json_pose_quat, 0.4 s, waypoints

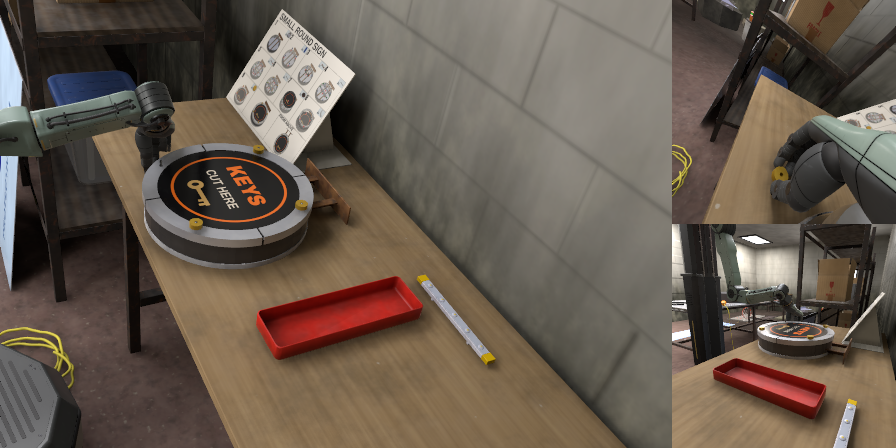R 539 32 19, 0 0 -100, 50 87 0, 17, tips 20 37 148, 31 74 150, 8 73 149, -13 52 67. Base. Camera -54 -1223 908, 57 57 -59, 78 -61 16
{"arm": {"position": [0.539, 0.032, 0.019], "rotation": [0.001, -0.257, -0.966, -0.001], "gripper": 0.017, "thumb": [0.020, 0.037, 0.148], "index": [0.031, 0.074, 0.150], "middle": [0.008, 0.073, 0.149], "ring": [-0.013, 0.052, 0.067]}, "base": [0.000, 0.000, 0.000]}

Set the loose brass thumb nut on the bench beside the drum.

{"arm": {"gripper": 0.018, "thumb": [0.020, 0.036, 0.148], "index": [0.031, 0.075, 0.150], "middle": [0.008, 0.074, 0.149], "ring": [-0.013, 0.051, 0.067]}}
